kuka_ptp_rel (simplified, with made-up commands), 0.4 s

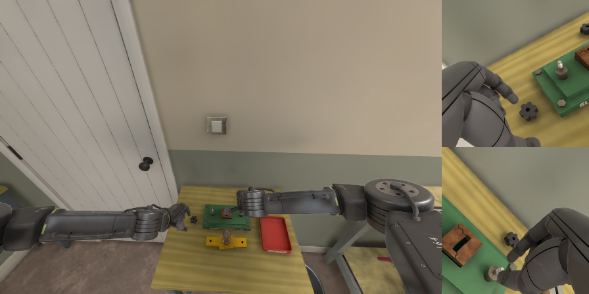R joints 78 32 -107 109 32 -67 91, 504 -61 105, 0 0 -100, 100 10 0, 5, tips 13 26 105, 13 51 106, 5 36 63, -8 34 55, -18 33 50. L joints 75 58 -112 124 19 -47 104, 446 144 96, 0 -31 -95, -100 1 0, 30, tips 13 -10 104, 13 -68 105, 6 -37 63, -8 -34 55, -18 -33 50. Torso joints 758. Base. Camera 141 4 672, 81 3 -59, 4 -100 0

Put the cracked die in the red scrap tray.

R: PTP_REL {A1 -2.25, A2 -3.78, A3 0.38, A4 -2.44, A5 -3.98, A6 -2.83, A7 3.78}
R: GRIP(35.6)
R: SET_thumb({thumb_x 0.0, thumb_y -11.3, thumb_z 0.1})
R: SET_index({index_x 0.4, index_y 12.4, index_z 0.2})
L: GRIP(29.7)
